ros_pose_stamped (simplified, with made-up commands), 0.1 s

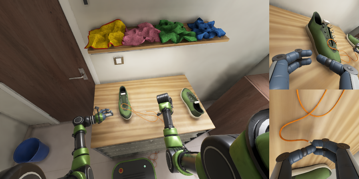R 477 -326 924, 32 -18 -93, 90 38 23, 0, tips 0 -4 128, 12 4 131, -12 3 130. L 532 120 963, 61 -61 -50, -46 -79 41, 10, tips 0 14 130, 12 -13 130, -12 -13 130. Base. Camera 106 -11 1787, 59 -9 -80, -15 -99 0
right_pose: {position: {x: 0.4766, y: -0.3260, z: 0.9244}, orientation: {x: 0.558, y: 0.809, z: 0.015, w: 0.186}}
right_gripper: {position: 0.0000}
right_thumb: {thumb_x: 0.0000, thumb_y: -0.0044, thumb_z: 0.1279}
right_index: {index_x: 0.0115, index_y: 0.0043, index_z: 0.1305}
right_middle: {middle_x: -0.0115, middle_y: 0.0035, middle_z: 0.1300}
left_pose: {position: {x: 0.5316, y: 0.1203, z: 0.9633}, orientation: {x: 0.856, y: -0.126, z: 0.401, w: 0.300}}
left_gripper: {position: 0.0100}
left_thumb: {thumb_x: 0.0000, thumb_y: 0.0140, thumb_z: 0.1297}
left_index: {index_x: 0.0115, index_y: -0.0132, index_z: 0.1304}
left_middle: {middle_x: -0.0115, middle_y: -0.0129, middle_z: 0.1305}
base: {forward: 0.0000, left: 0.0000, turn_left: 0.000}

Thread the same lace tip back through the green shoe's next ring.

right_pose: {position: {x: 0.5159, y: -0.2817, z: 0.9172}, orientation: {x: 0.364, y: 0.926, z: -0.028, w: 0.094}}
right_thumb: {thumb_x: 0.0000, thumb_y: -0.0031, thumb_z: 0.1272}
right_index: {index_x: 0.0115, index_y: 0.0030, index_z: 0.1289}
right_middle: {middle_x: -0.0115, middle_y: 0.0025, middle_z: 0.1297}
left_pose: {position: {x: 0.5314, y: 0.1204, z: 0.9634}, orientation: {x: 0.856, y: -0.126, z: 0.401, w: 0.300}}
left_gripper: {position: 0.0101}
left_thumb: {thumb_x: 0.0000, thumb_y: 0.0141, thumb_z: 0.1296}
left_index: {index_x: 0.0115, index_y: -0.0134, index_z: 0.1304}
left_middle: {middle_x: -0.0115, middle_y: -0.0130, middle_z: 0.1304}
